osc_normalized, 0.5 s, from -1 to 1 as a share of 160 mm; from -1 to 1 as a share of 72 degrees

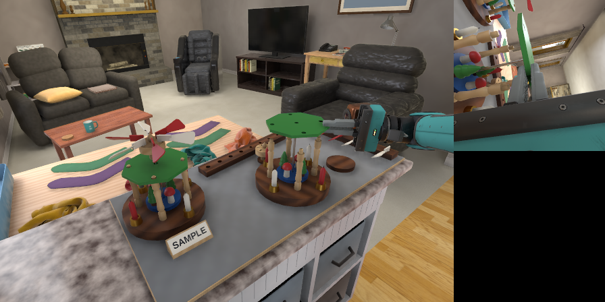R 445 -354 1071, 85 52 0, 0 0 100, 7. Camera 177 256 1350, 64 -60 -48, -70 -71 -5

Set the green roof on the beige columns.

[0.004, 0.003, -0.077, 0.000, 0.000, 0.000, 1.00]
